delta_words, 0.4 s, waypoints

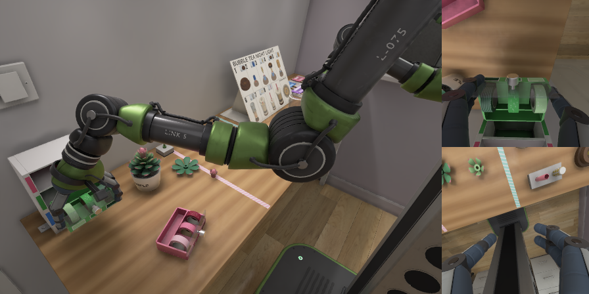R 351 370 713, 10 99 -6, 79 -4 62, 62, tips 0 -40 145, 12 39 147, -12 39 147. L -277 435 366, -13 98 12, -69 0 -73, 108, tips 0 62 148, 12 -59 150, -12 -66 148. Base. Camera 1354, 2 58 82, 100 -4 0

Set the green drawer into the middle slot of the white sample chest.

R right 0 tipaway 0 open 1t500500500i500500500m500500500 L left 24 up 1 away 19 tipnear 2 tipright 3 close 15t500469502i500516502m500536503 B500500500
